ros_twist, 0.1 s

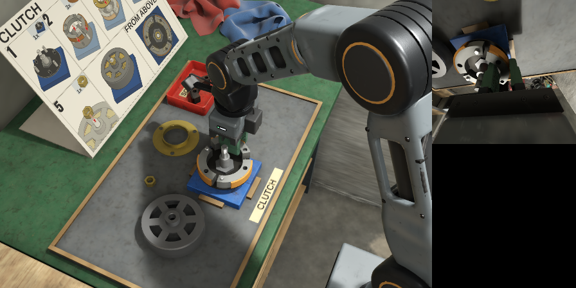R 427 -193 84, 0 -1 -100, -2 -100 1, 22. Base. Camera 180 355 822, 29 -56 -78, -90 -44 -2

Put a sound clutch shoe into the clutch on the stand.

twist: {linear: {x: -0.002, y: -0.001, z: -0.036}, angular: {x: 0.00, y: 0.00, z: 0.00}}
gripper: {position: 0.000}
cmd_vel: {linear: {x: 0.000, y: 0.000}, angular: {z: 0.00}}
